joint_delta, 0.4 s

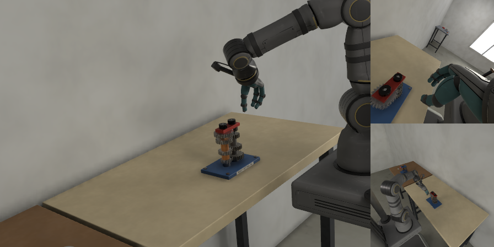R joints -38 -4 0 116 -35 87 146, 360 82 210, 26 -2 -97, -10 -99 -1, 31, tips 13 17 104, 20 61 105, 5 61 105. Torso joints 541. Base. Camera -443 1202 624, 66 -69 -31, -74 -66 -11

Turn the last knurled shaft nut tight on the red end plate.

done
